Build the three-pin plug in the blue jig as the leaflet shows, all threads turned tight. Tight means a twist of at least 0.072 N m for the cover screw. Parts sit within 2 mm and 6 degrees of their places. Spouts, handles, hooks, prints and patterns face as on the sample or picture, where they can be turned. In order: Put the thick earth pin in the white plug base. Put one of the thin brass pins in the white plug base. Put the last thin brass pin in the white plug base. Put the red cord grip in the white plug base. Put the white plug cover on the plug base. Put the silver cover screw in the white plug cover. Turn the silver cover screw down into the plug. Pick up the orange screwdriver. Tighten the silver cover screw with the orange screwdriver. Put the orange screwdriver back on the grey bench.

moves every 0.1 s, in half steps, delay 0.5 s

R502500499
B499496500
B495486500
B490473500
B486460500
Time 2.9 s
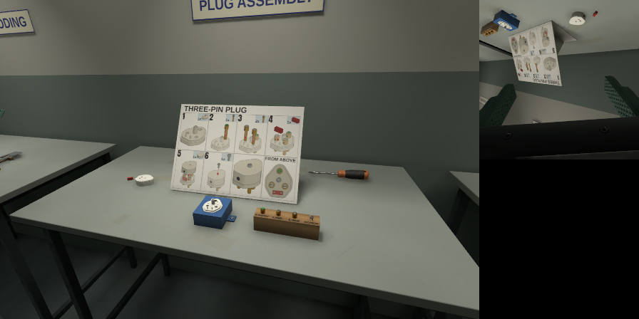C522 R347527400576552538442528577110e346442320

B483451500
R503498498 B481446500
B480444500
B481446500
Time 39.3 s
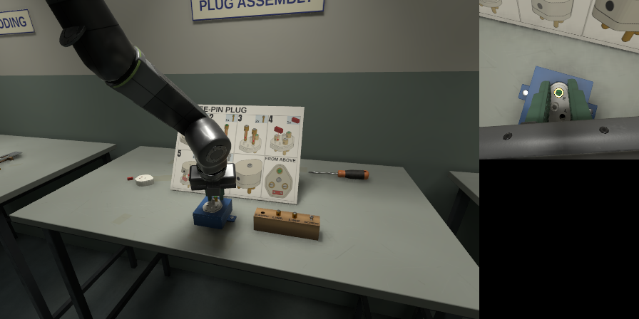C522 R480591400495587550599500511021e444466330

hold
R499484498
R502470496500498500508
R524458486503488501500
R554454476506476501500
R582470464507468503500
R601492456505464504500
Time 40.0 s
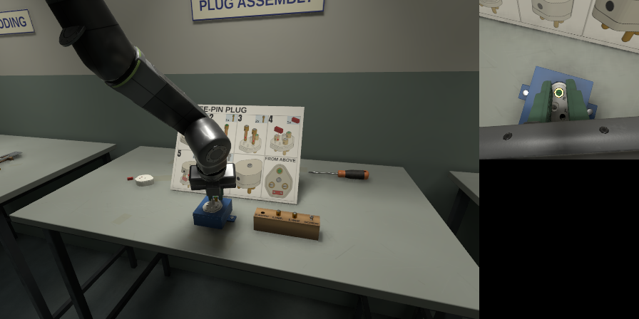C522 R480591400495587550599500511017e443466330

R608506453504464502500
R604510454506464501500
R590510458506468501500
R576508466506476501500
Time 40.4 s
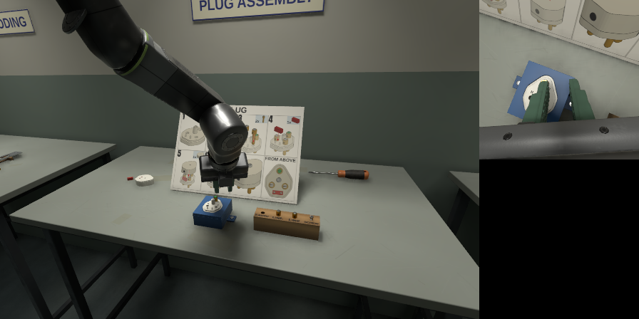C522 R488582397488585551597500523025e446463324

R546504479503486501500
R519500489500494500500
R505498497500498500500
hold
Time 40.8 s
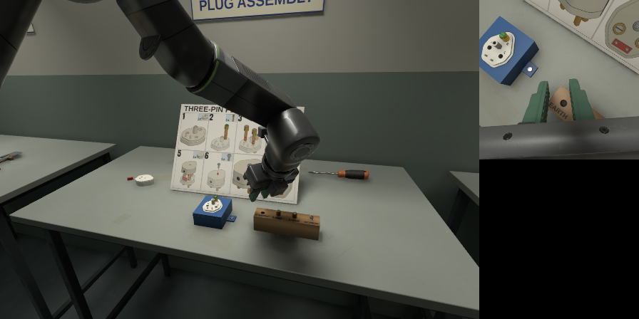C522 R511584387472583548587501549025e465472321

hold
hold
hold
hold
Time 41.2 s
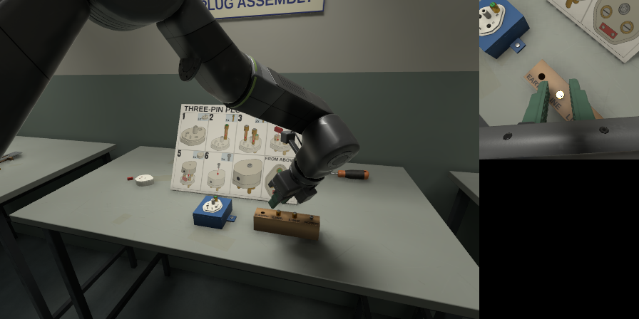C522 R521585383467582547582500557025e474480320

hold
R496498501
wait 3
R498506497
R498516497
R496522498
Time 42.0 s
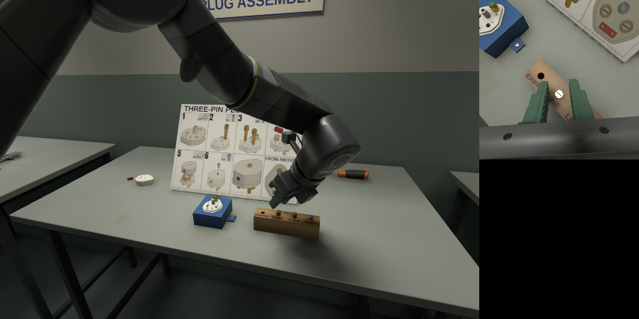C522 R521585383467582547582500557025e474480320

R497518499
R497510499
hold
hold
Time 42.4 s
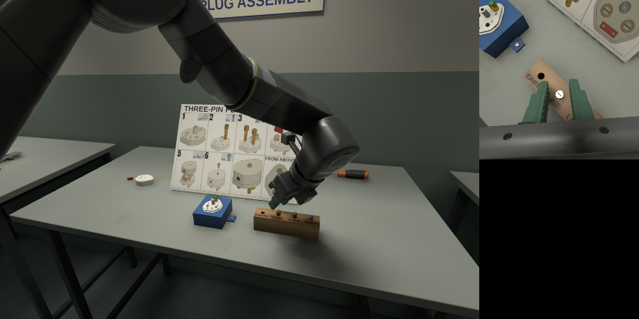C522 R521586383467582547582500557025e474480320

R499498498502498499476
hold
R497498499500500500500
hold
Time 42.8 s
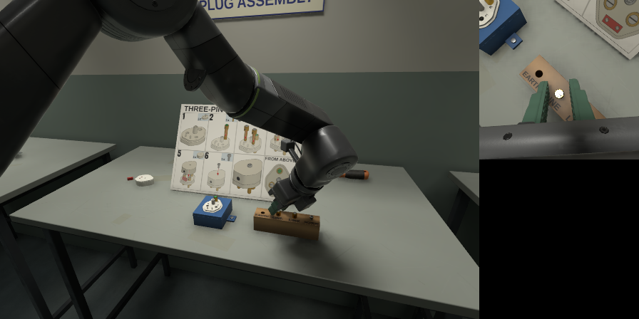C522 R521590383467582547582500557025e476482321

hold
hold
hold
hold
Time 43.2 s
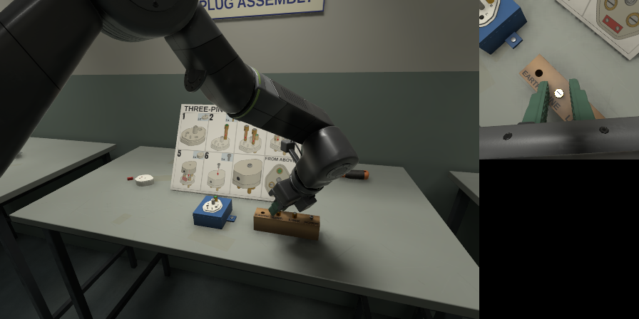C522 R521590383467582547582500558025e476482321

R498488497
R498476497
R499456498
R493440500
R466440506
R434452516
R406472522
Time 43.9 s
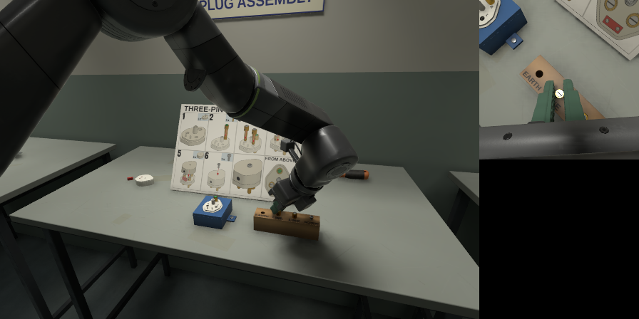C522 R520589383467582547582500557010e475482320

R391490525500502500500
R387498526
R390500523
R405510520
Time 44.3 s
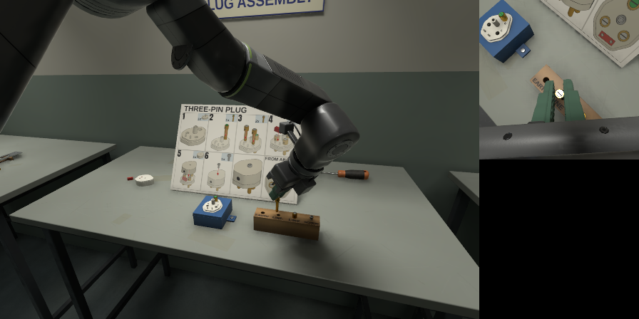C522 R516577384467582547582500557010e467472318

R428522515
R460524508
R487518502
R499508498
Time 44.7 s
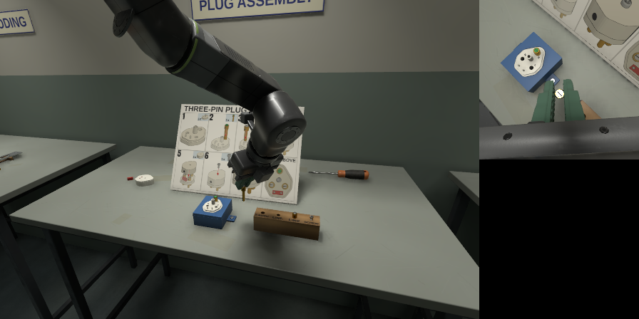C522 R496575389468582547582500557010e457465319

hold
hold
hold
R499504498
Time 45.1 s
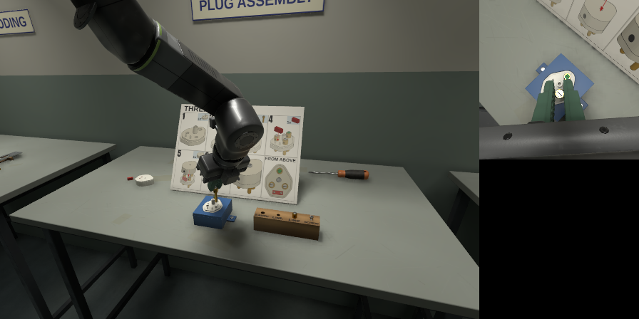C522 R480580393468582547582500557010e450464322

R499508498
R497510499
R497510499
R499510498
R499508498
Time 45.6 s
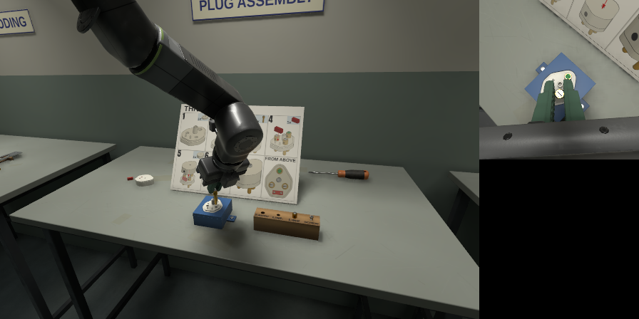C522 R480580393467582547582500557010e450464322

R499508498
R497510499
R497510499
R499508498
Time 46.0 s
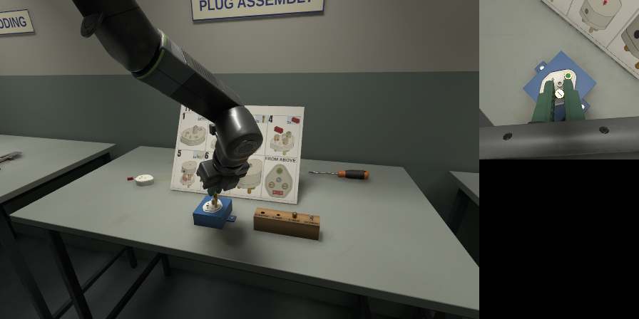C522 R480583393467582547582500557010e451465323

R499508498
R499510498
R498510497
R498510497
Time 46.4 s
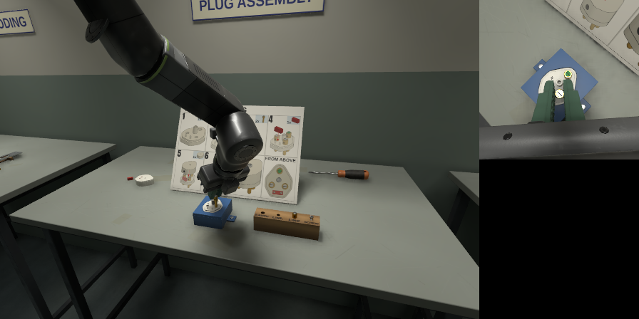C522 R480585393467582547582500557010e452466324

R497508499
R497508499500500500510
R499504498500500500506
hold
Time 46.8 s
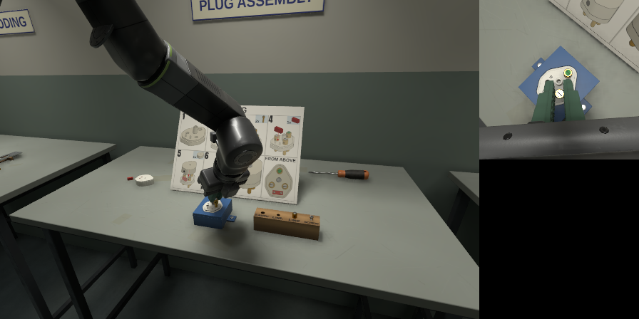C522 R480588393467582547582500557010e453468325

hold
hold
hold
hold
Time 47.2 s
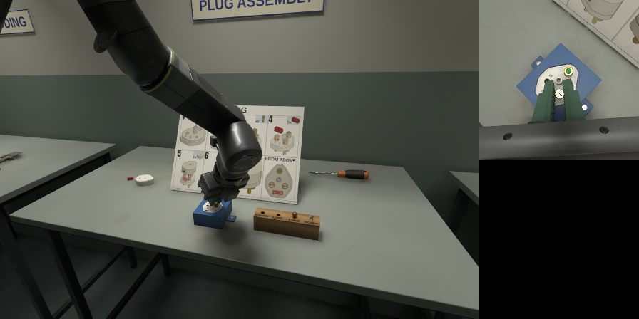C522 R480590393467582547582500557010e454469326

hold
hold
R497494499
R497484499500502500500
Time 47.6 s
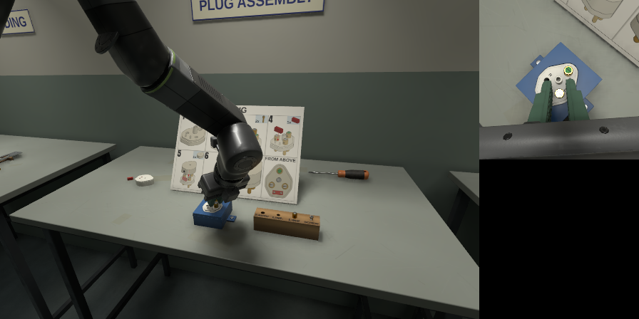C522 R480590393467582547582500557016e454469326

R501474497500506500508
R517464493499526498500
R538462489499546498500
R555472485502558499500
R565488482502562499500
R570498482500564500500
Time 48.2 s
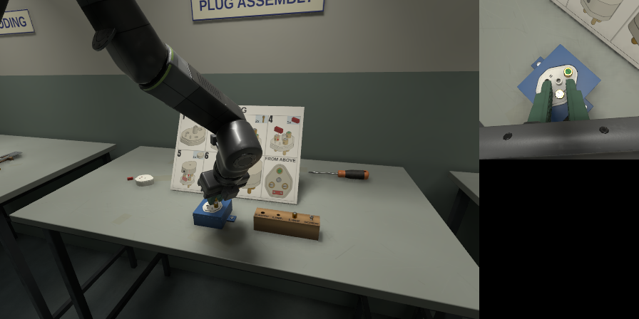C522 R480588393468582548583500556016e453468325

R570500482500562500500
R568504483500562500500
R565504482500560500500
R559504484499554498500
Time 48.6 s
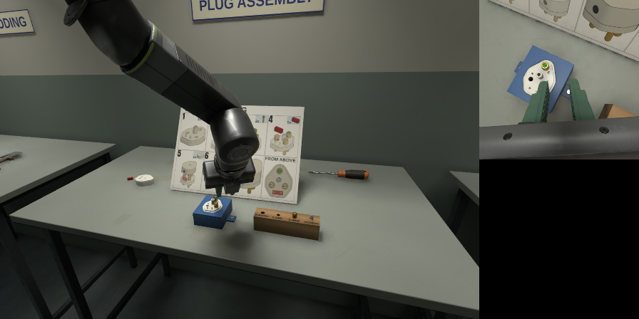C522 R490582390487582556597500523024e450462319

R550504485499548498500
R541502489501540497500
R535502491501534497500
R529502490500528500500
